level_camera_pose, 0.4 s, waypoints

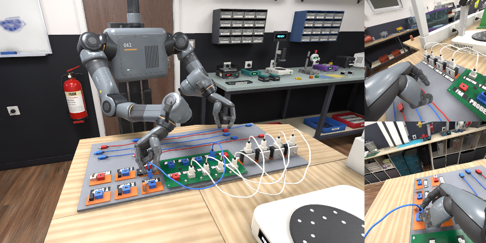R -100 385 513, 15 70 -69, -96 26 5, 0, tips 16 35 123, 25 59 125, 6 45 63, -14 43 57. L 169 354 758, -1 92 -39, -100 3 7, 11, tips 17 -27 124, 25 -65 125, 6 -44 75, -13 -40 66. Base. Camera 444, 0 41 91, 100 1 0
R475596378515570431404526505000t500500500i500500500m500500500r500500500 L542589440499592461400503507011t500500500i500500500m500500500r500500500 B500500500

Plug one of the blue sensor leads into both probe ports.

R477598376510567426402518503000t503510497i499489495 L542589440499592461400503507010r500499499
